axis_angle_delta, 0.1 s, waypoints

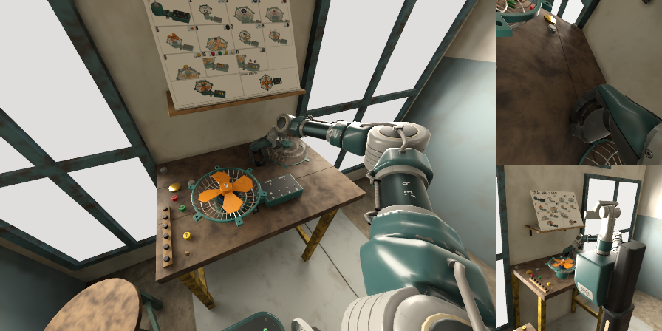R 593 -271 15, -1 0 -100, 64 77 0, 22, tips 15 26 125, 24 63 126, 6 63 125, -10 40 66, -22 39 59. Base. Head -21 43. Camera 70 -34 499, 71 -26 -66, -36 -93 -2

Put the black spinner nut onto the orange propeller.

position: 0.0 -0.1 -0.1; rotation: 0.66 -0.38 -0.65 0.2; gripper: 0.5; thumb: 0.2 1.9 -0.5; index: -0.1 -0.7 -0.2; middle: 0.0 -0.6 -0.3; ring: 0.0 0.0 -0.2; little: 0.1 0.1 -0.2
base: 0.0 0.0 0.0
head: 0.2 -0.1
